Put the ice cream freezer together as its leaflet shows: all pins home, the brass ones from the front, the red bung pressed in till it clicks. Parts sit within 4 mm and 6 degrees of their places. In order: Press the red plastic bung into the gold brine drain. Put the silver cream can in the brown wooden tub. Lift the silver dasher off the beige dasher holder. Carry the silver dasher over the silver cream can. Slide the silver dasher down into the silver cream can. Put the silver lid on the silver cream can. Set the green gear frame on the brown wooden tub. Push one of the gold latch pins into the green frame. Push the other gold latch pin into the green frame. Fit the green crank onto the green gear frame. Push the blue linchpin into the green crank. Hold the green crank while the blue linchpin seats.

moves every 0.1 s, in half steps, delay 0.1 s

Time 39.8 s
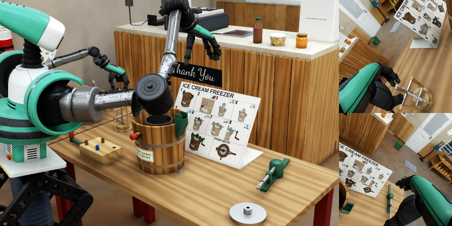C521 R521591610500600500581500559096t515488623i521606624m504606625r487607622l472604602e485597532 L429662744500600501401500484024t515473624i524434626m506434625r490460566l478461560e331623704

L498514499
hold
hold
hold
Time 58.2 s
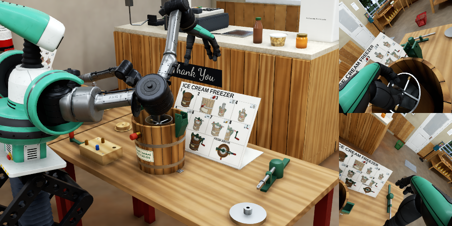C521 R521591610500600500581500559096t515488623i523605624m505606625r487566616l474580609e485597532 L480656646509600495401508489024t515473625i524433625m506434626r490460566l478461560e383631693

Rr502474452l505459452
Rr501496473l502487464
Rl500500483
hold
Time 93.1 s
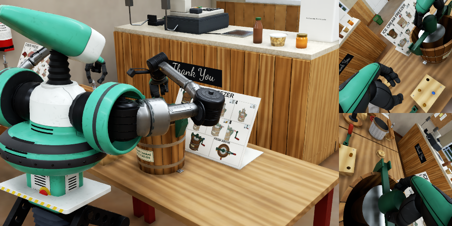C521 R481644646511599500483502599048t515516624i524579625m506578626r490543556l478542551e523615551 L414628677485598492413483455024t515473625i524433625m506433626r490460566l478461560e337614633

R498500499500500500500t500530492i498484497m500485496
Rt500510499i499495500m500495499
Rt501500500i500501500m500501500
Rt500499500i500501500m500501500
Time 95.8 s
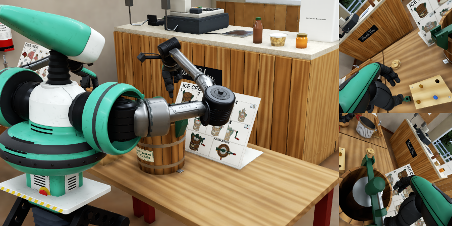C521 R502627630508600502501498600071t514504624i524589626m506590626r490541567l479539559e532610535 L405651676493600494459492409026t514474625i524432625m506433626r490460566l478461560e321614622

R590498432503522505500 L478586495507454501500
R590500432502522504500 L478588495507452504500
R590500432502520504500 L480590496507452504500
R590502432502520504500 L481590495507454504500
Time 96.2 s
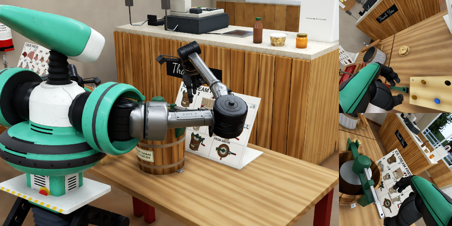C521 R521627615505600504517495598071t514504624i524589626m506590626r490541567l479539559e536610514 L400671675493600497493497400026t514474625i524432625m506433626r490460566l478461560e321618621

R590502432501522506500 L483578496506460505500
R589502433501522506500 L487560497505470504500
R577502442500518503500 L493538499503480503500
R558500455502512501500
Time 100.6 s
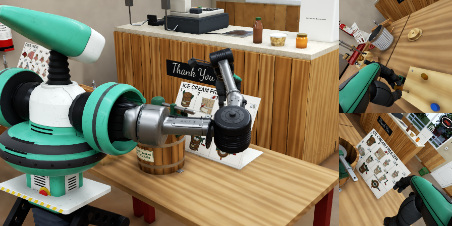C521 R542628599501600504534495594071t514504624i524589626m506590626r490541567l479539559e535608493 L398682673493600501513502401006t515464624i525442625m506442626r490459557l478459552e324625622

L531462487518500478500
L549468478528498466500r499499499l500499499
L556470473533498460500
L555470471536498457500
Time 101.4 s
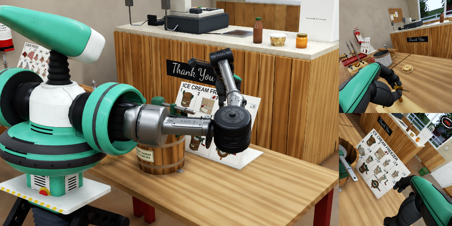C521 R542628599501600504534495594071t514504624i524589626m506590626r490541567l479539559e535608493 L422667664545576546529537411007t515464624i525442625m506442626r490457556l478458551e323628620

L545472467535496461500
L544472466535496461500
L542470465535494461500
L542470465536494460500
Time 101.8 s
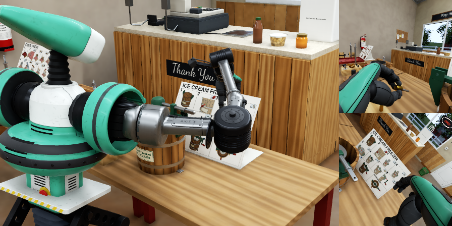C521 R542628599501600504534495594071t514504624i524589626m506590626r490541567l479539559e535608493 L432659657561546564544547424007t516464624i525442625m506442625r490457556l478458551e329640619

L542470465538494461500
L541470464536494463500e560556493
L531476469530494470500
L522482477521496478500
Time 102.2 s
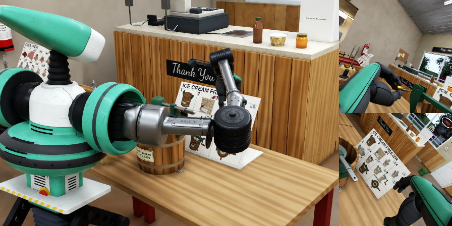C521 R542628599501600504534495594071t514504624i524589626m506590626r490541567l479539559e534608493 L440652650566513574560551438007t516464624i525442625m506442625r490457556l478458551e341652617

R500500500 L512490489512498489500
hold
L500500500501500498500
hold
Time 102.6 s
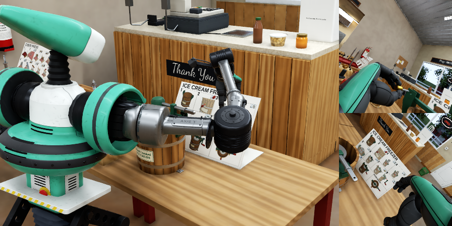C521 R542628599501600504534495594071t514504624i524589626m506590626r490541567l479539559e535608493 L441650649566508575562551440007t516464624i525442625m506442625r490457556l478458551e344654616

hold
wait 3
L499500502
hold
hold
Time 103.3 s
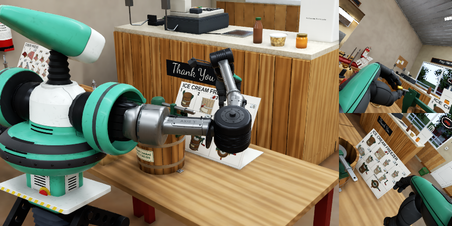C521 R542628599501600504534495594071t514504624i524589626m506590626r490541567l479539559e535608493 L441651649566508575562551440007t516464624i525442625m506442625r490457556l478458551e344654616

L500500500
hold
L503500503499500502500
L508502506499498502500
L512502510499498502500
L512504510499498502500
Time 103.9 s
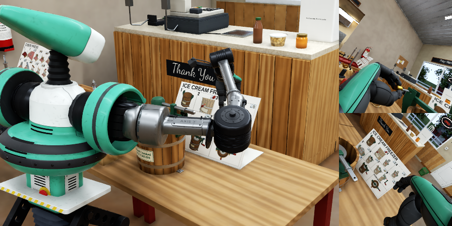C521 R542628599501600504534495594071t514504624i524589626m506590626r490541567l479539559e535608493 L443651650565509575562551440007t516464624i525442625m506442625r490457556l478458551e345655616

L508504509499498502500
L503500503499498502500
L500498500
hold
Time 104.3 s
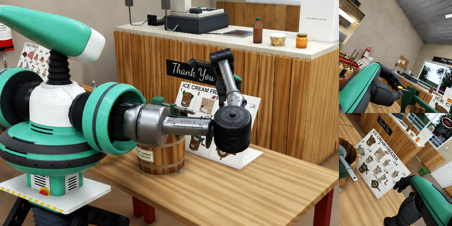C521 R542628599501600504534495594071t514504624i524589626m506590626r490541567l479539559e535608493 L444652652564510576562551441007t516464624i525442625m506442625r490457556l478458551e347656616

hold
L503500503
L506500505501498498500
L508498506
L506498508
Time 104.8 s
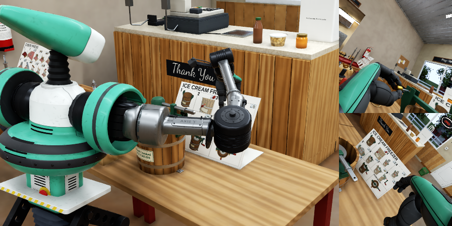C521 R542628599501600504534495594071t514504624i524589626m506590626r490541567l479539559e535608493 L445652653564509577563551441007t516464624i525442625m506442625r490457556l478458551e348656616

hold
hold
hold
hold
L508500506499498502500
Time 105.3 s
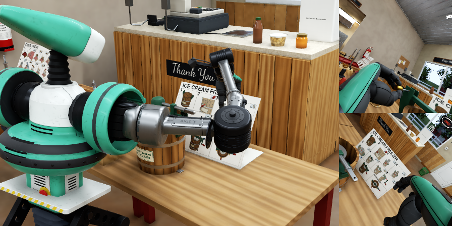C521 R542628599501600505534495594071t514504624i524589626m506590626r490541567l479539559e535608493 L445652653563510577563551441007t516464624i525442625m506442625r490457556l478458551e348656617

L514500511
L517498517
L516500518e516498508
L517500520e518498510
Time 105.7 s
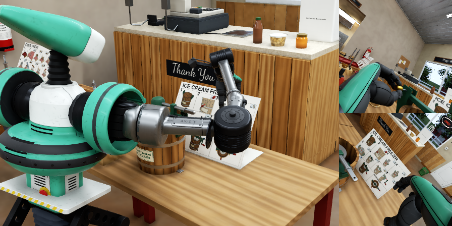C521 R542628599501600504534495594071t514504624i524589626m506590626r490541567l479539559e535608493 L448652657563510577563551442007t516464624i525442625m506442625r490457556l478458551e352657618

L519498518e519500505
L517500517t502488496i498505499m499507497e517500504
L514500514
L508500509
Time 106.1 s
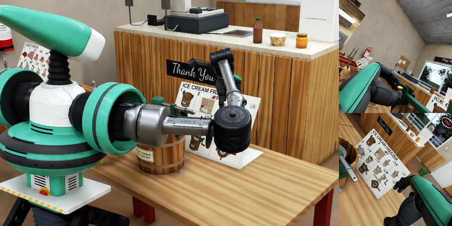C521 R542628599501600505534495594071t514504624i524589626m506590626r490541567l479539559e535608493 L452652660563510577563551442006t516464624i524441626m506443625r490457556l478458551e355657619

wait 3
Lt500494499i499503499m500503499
Lt500501500i500501500m500501500
Li500499500m500499500
L503500503t500501500i500498500m500498500
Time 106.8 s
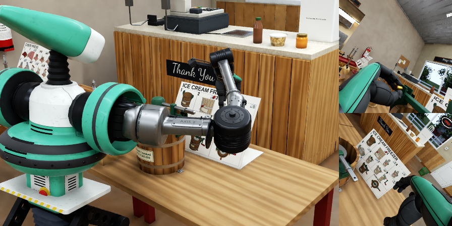C521 R542628599501600505534495594071t514504624i524589626m506590626r490541567l479539559e535608493 L452652661563510577563551442009t516465625i524441626m505442626r490457556l478458551e355657619

Lt500501500i500497500m500497500
Lt500502500i500497500m500497500
Lt500508500i500492500m500491500r500502503l501501503
Lt499508500i500494500r500503504l500501503
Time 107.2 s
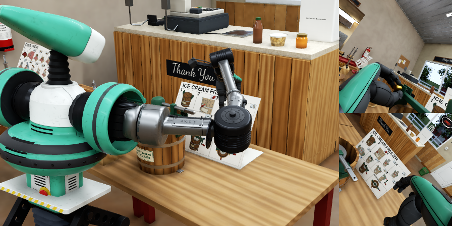C521 R542628599501600504534495594071t514504624i524589626m506590626r490541567l479539559e535608493 L453652661563510577563551442016t516468625i524436626m505437626r490457557l478458551e356657619

Lm501495500r500502507l501502506
Ll500501503
Lr500501503l500500503
Lr500500502l500500502
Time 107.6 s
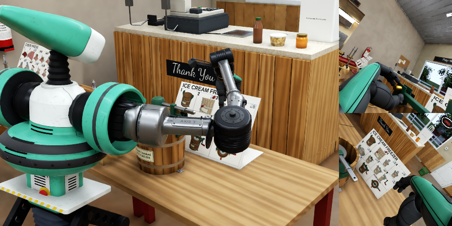C521 R542628599501600504534495594071t514504624i524589626m506590626r490541567l479539559e535608493 L453652661563510577563551442027t515474625i524432626m506432626r490460564l478460557e356657619

Lr500500502
hold
Lr500500502l501500501
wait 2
L484498484l500501501
L470500470
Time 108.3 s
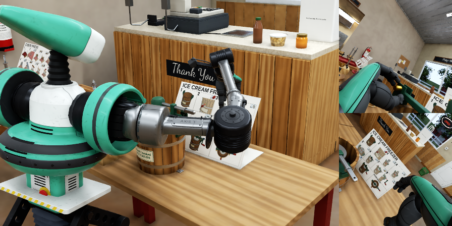C521 R542628599501600504534495594071t514504624i524589626m506590626r490541567l479539559e535608493 L452652660563510577563551442027t515474625i524432626m506432626r490460566l479460559e354657618

L466500466495504506500
L468500473487510513500
L474500491481518523500
L478506505473522532500e435444516
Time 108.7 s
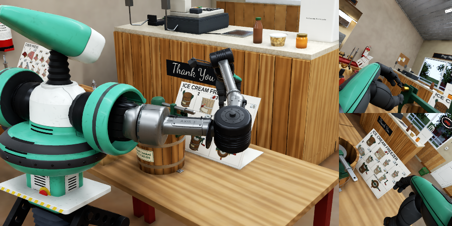C521 R542628599501600505534495594071t514504624i524589626m506590626r490541567l479539559e535608493 L445652654566520573556551435027t515474625i524432626m506432626r490460566l478461560e344653618

L478510511472524537500
L477512515472524537500
L476514519474524538500
L475518521474524538500
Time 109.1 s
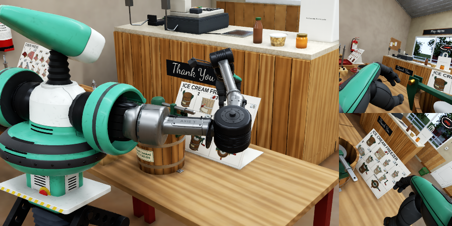C521 R542628599501600505534495594071t514504624i524589626m506590626r490541567l479539559e535608493 L440657657566555550526547415027t515474625i524432626m506432626r490460566l478461560e330638621

L474520522477522538500
L473524527477522538500
L470528530477522538500
L468528533478520539500
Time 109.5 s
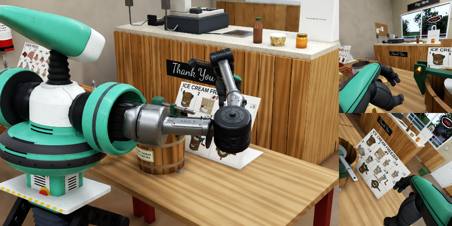C521 R542628599501600505534495594071t514504624i524589626m506590626r490541567l479539559e535608493 L434663662554579528499534406027t515474625i524432626m506432626r490460566l478461560e322625621

L468532533481520539500
L466534534482520537500
L465536536485520534500
L465536536486520533500
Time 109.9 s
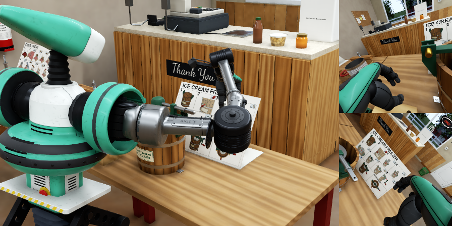C521 R542628599501600505534495594071t514504624i524589626m506590626r490541567l479539559e535608493 L425671669532594510477518404027t515474625i524432626m506432626r490460566l478461560e321621621

L464540537488520534500
L464542537489520532500
L469536534491516526500
L475526526495510519500
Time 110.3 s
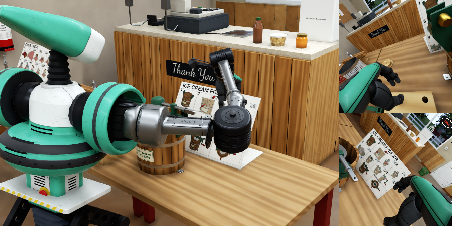C521 R542628599501600505534495594071t514504624i524589626m506590626r490541567l479539559e535608493 L418680676513599499462504407027t515474625i524432626m506432626r490460566l478461560e323621623

L486514514498506509500
L495504503500502503500
hold
hold
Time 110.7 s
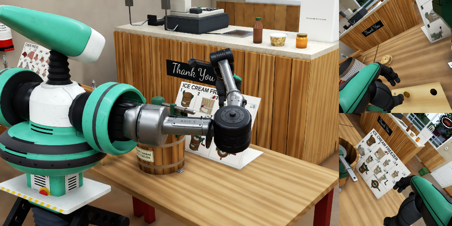C521 R542628599501600505534495594071t514504624i524589626m506590626r490541567l479539559e535608493 L415682678506600497459500409027t515474625i524432626m506432626r490460566l478461560e324621623

L500522497e502498501
L497544495
L497548497
L498546499
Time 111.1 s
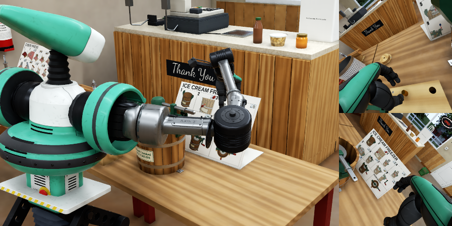C521 R542628599501600505534495594071t514504624i524589626m506590626r490541567l479539559e534608493 L415688678506600497459500409027t515474625i524432626m506432626r490460566l478461560e324623623

L500540500
L498532499
L498518499
L500506500
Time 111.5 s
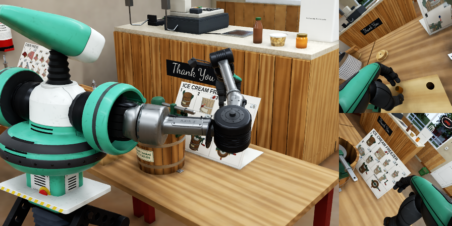C521 R542628599501600504534495594071t514504624i524589626m506590626r490541567l479539559e534608493 L414696677506600497459500409027t515474625i524432626m506432626r490460566l478461560e325625623

hold
hold
Lt500496500i500505500m500503500
Lt500494500i500507500m500506500
Lt500494500i500507500
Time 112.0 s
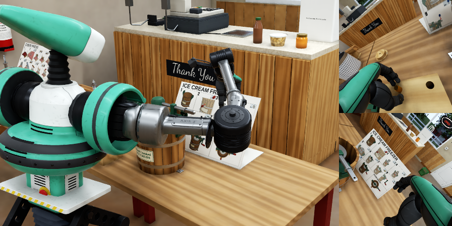C521 R542628599501600504534495594071t514504624i524589626m506590626r490541567l479539559e534608493 L415697677506600498459500409021t515471625i524436626m506435626r490460566l478461560e326625623

Lt500495500i500507500m500506500
Lt500495500i500507500m500506500
Lt500495500i500507500m500506500
Lt500499499i500506499m500503499
